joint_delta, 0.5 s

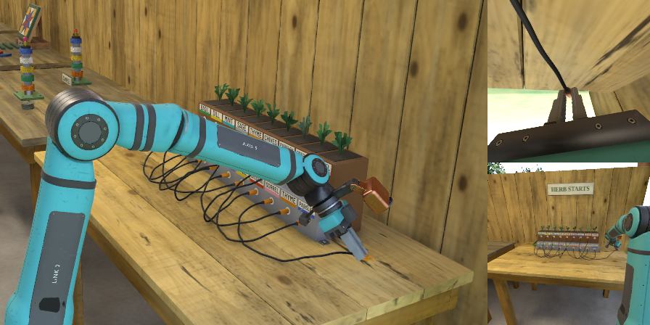R joints -1 8 105 -44 48 75, 806 -95 883, 43 -50 -75, 76 65 0, 12. Base. Camera -48 -1141 1547, 43 84 -32, 90 -44 5

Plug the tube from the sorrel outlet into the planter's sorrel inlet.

R461404522621452246488 B500500500
